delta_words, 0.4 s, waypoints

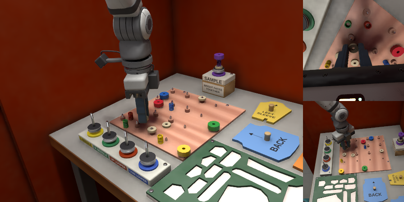R -50 336 595, 0 100 0, 14 0 99, 21. Base. Camera 368, -4 45 89, 100 9 0

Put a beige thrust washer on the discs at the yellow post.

R left 25 up 46 near 8 ccw 13 close 10 B500500500
